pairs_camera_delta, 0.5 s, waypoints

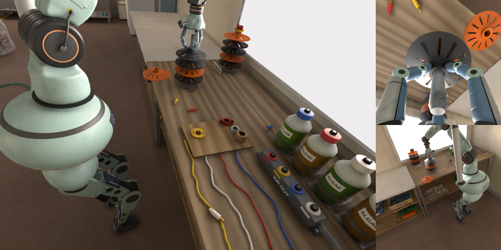R 20 -375 890, -10 73 67, -27 -67 69, 33, tips 0 -24 146, 21 12 145, -22 12 146. Base. Camera 1324, 10 -73 -67

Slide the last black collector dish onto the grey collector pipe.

position x=+0 y=+2 z=+2 rotation rx=+0.1 ry=+0.1 rz=+0.0 grip=+23 thumb thumb_x=+0 thumb_y=-13 thumb_z=+0 index index_x=+10 index_y=+6 index_z=+0 middle middle_x=-10 middle_y=+6 middle_z=+0 | base forward=+0 left=+0 turn_left=+0.0
